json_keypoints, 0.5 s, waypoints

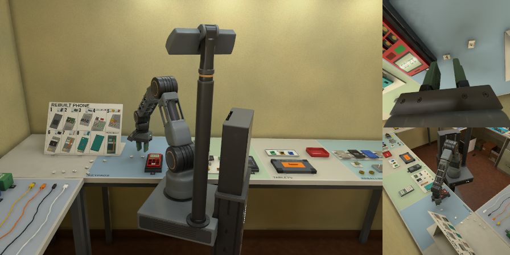R 383 -295 58, 0 0 -100, 100 -3 0, 30. Base. Camera -260 1043 735, 25 -90 -35, -96 -28 4
{"arm": {"points": [383.6, -295.6, 177.8, 358.2, -294.3, 57.9, 408.2, -296.0, 57.7]}, "base": [0.0, 0.0, 0.000]}

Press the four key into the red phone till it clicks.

{"arm": {"points": [382.6, -294.5, 166.6, 361.3, -294.5, 46.5, 405.3, -295.9, 46.7]}}
